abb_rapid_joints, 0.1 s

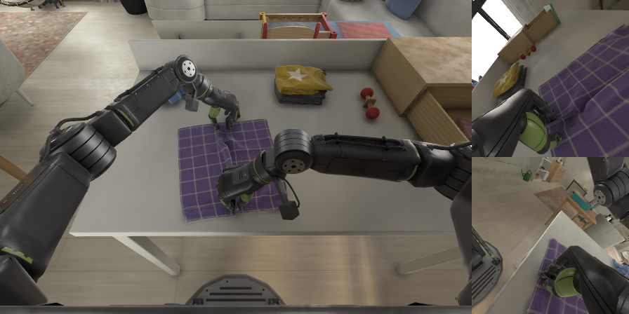R joints 66 36 -87 120 73 -53 -11, 321 2 866, 2 1 -100, -4 100 0, 0, tips 15 36 126, 22 53 126, 4 49 127, -13 47 122, -27 50 109. L joints 67 14 -63 51 89 -67 -55, 594 29 865, 1 -1 -100, -16 99 -1, 22, tips 15 -17 124, 21 -53 126, 4 -55 125, -12 -54 122, -28 -52 110. Torso joints 418. Base. Head 0 54. Camera 95 -1 1377, 59 0 -81, 0 -100 0
T_ROB_R: MoveAbsJ [65.9,36.3,-86.8,120.5,73.3,-53.3,-11.0], vmax, fine, tool0;
T_ROB_R: g_MoveTo 0.0;
T_ROB_R: Set_thumb [14.9,36.3,125.6];
T_ROB_R: Set_index [21.6,52.6,126.3];
T_ROB_R: Set_middle [3.7,48.9,126.5];
T_ROB_R: Set_ring [-12.9,47.4,121.9];
T_ROB_R: Set_little [-27.4,49.6,109.2];
T_ROB_L: MoveAbsJ [66.9,13.7,-62.8,51.3,89.2,-67.4,-54.8], vmax, fine, tool0;
T_ROB_L: g_MoveTo 21.8;
T_ROB_L: Set_thumb [15.1,-17.5,124.0];
T_ROB_L: Set_index [21.0,-53.2,125.5];
T_ROB_L: Set_middle [4.1,-55.4,125.1];
T_ROB_L: Set_ring [-12.1,-53.9,121.5];
T_ROB_L: Set_little [-28.3,-51.9,109.6];
Set_torso [417.9];
Set_base [0.0,0.0,0.0];
Set_head [0.0,53.9];

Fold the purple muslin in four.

T_ROB_R: MoveAbsJ [65.6,36.3,-87.0,120.1,73.2,-53.1,-11.3], vmax, fine, tool0;
T_ROB_R: Set_thumb [17.9,66.2,112.6];
T_ROB_R: Set_index [19.6,34.6,119.3];
T_ROB_R: Set_middle [4.7,39.9,121.5];
T_ROB_R: Set_ring [-12.9,47.2,121.9];
T_ROB_R: Set_little [-27.1,49.0,109.1];
T_ROB_L: MoveAbsJ [66.7,13.6,-63.1,50.9,88.9,-67.4,-55.0], vmax, fine, tool0;
T_ROB_L: g_MoveTo 17.4;
T_ROB_L: Set_thumb [15.2,-17.3,124.0];
T_ROB_L: Set_index [21.0,-48.2,124.5];
T_ROB_L: Set_middle [4.1,-50.4,125.1];
T_ROB_L: Set_ring [-12.1,-48.9,121.5];
T_ROB_L: Set_little [-28.0,-49.8,109.5];
Set_base [-0.2,0.1,0.0];
